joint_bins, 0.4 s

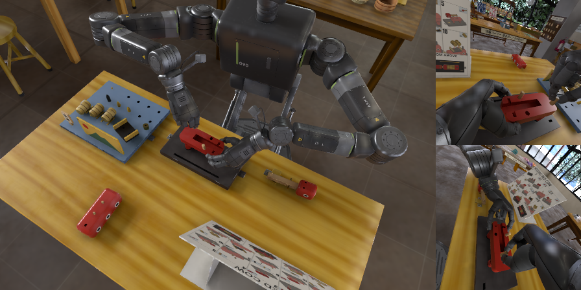R joints 106 54 -81 128 91 -65 28, 399 -100 124, -8 3 -100, 65 76 -3, 0, tips 15 37 124, 16 56 125, 6 45 63, -10 43 56, -22 42 50. L joints 79 50 -79 128 50 -42 100, 429 -5 68, -16 -77 -61, -99 14 8, 56, tips 15 -8 124, 23 -79 125, 7 -79 125, -10 -40 65, -22 -39 59. Torso joints 186. Base. Camera 916 205 900, -51 -21 -83, -40 91 1

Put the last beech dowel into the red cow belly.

123 92 123 105 132 138 114 0 128 128 128 128 128 128 128 128 128 128 128 128 128 128 128 128 128 128 128 127 128 128 106 128 124 127 128 133 127 127 132 127 128 128 126 128 127 126 128 128 128 128
